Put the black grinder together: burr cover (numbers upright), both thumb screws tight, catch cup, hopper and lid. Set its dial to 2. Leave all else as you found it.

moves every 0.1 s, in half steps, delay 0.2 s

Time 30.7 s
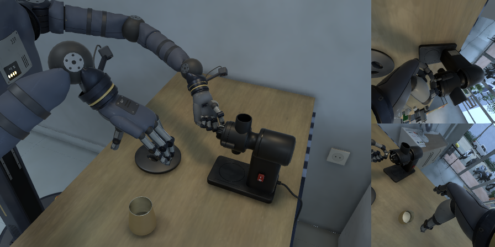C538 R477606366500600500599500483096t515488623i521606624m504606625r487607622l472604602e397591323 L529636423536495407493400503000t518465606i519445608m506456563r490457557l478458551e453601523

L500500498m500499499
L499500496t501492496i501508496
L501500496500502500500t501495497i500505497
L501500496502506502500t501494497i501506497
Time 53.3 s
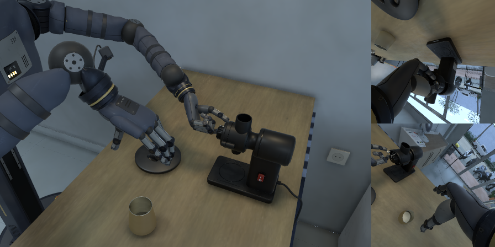C538 R478606366500600500599500483096t515488623i521606624m504606625r487607622l472604602e397591323 L529636426591500460527426562005t515467625i516438625m507457574r490460566l479461560e451605526

L500500498538500483500i501505500
L500500498568500470500i501507500
L500498498583500463500i501507500
L500498500585498463500t500496499i500503499
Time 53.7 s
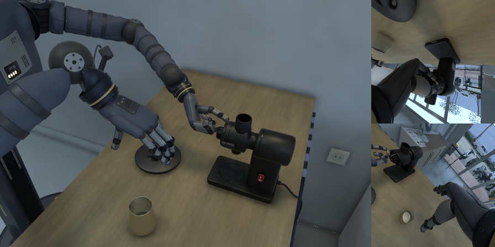C538 R478606366500600500599500483096t515488623i521606624m504606625r487607622l472604602e397591323 L529636426591500460523418553004t515469625i516442626m507457574r490460566l479461560e452603524

L500498500585498463500t500491498i501505497m500500498r500499499l500500499
L500498500587498462500t500486496i501509496m500500497r500500497l500500497
L500498500587500462500t500486496i502510495m500500497
L498498500587500462500t500486496i502512495m500500497r500500497l501500497
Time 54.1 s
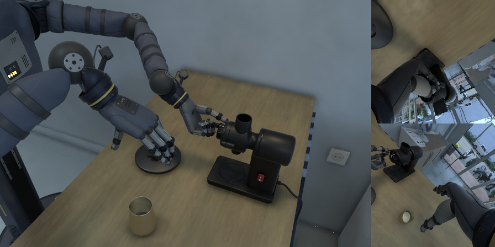C538 R478606366500600500599500483096t515488623i521606624m504606625r487607622l472604602e397591323 L529636426591500459497400494002t516469625i516446626m507457574r490460566l479461560e456594512

L498500500587498462500t500487496m500500497r500500497l501499498
L498500500579498466500m500500497r500500497l501499498e492488422
L498498498549498479500m500500497r500500497l500500498
L498500498519500491500
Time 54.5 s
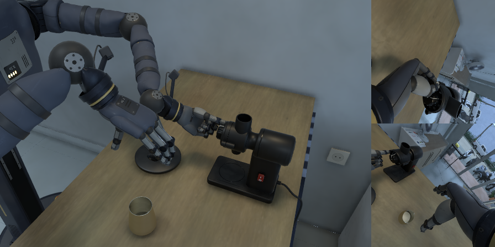C538 R478606366500600500599500483096t515488623i521606624m504606625r487607622l472604602e397591323 L529636426591500459472428436000t516466624i516445626m507457570r490460562l479460556e457590496

L498500498504500497500t499489497m500500497r500499497l500500498
hold
Lt500492498i502510497
L498500498502500500500t500497499i500503499m500500501r500501501
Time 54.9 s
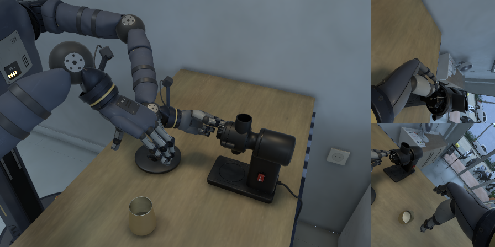C538 R478606366500600500599500483096t515488623i521606624m504606625r487607622l472604602e397591323 L529636426591500460466447422000t516466624i516445626m507457567r490460559l479460554e456589490

L498500500498500502500t500501500i500499500l500500501
L498500500466500516500t500502500i500498500
L500500502432500530500t500503500i500497500
L501500504417500535500t500504500i499497500
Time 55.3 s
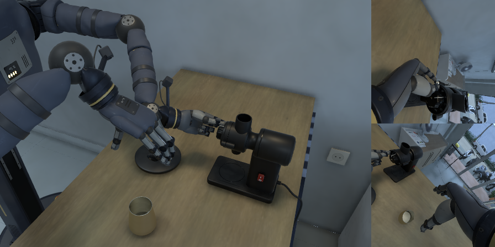C538 R478606366500600500599500483096t515488623i521606624m504606625r487607622l472604602e397591323 L529636426592500460466447422002t516466624i516443626m507456566r490460558l479460553e456589490

L500500502415500537500t500502500
L500500500415500537500i500496500m500501503r500500502l500500502
L500500500413502538500t500499500i500497499m500502504
L500500500413502538500r500499504
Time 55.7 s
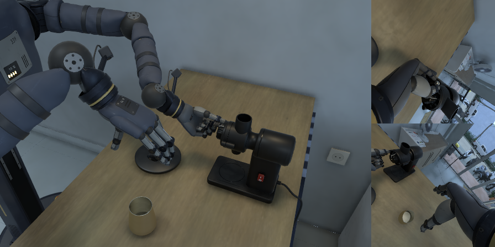C538 R477606366500600500599500483096t515488623i521606624m504606625r487607622l472604602e397591323 L529636426592500460485408465007t516470624i515440626m507456567r490460559l478460554e457591504

L500500502413500538500t499499500m500500502r500499504l500500502
L500500502413500538500m499500502
L500500502421502534500m499499502r500500502l500500502
L500500502451502521500r500500502
